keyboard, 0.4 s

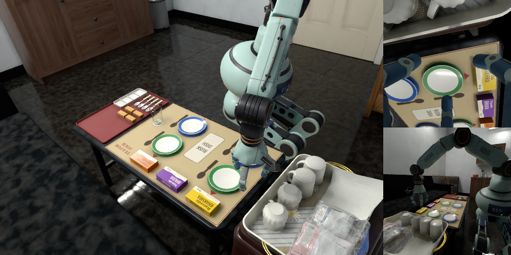R 118 662 595, -1 100 6, -100 -1 -8, 78, tips 0 -47 147, 40 23 147, -41 23 147. Base. Camera 1240, -5 62 79, 100 8 0

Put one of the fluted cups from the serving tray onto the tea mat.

> d52 r5 s75 k3 e5
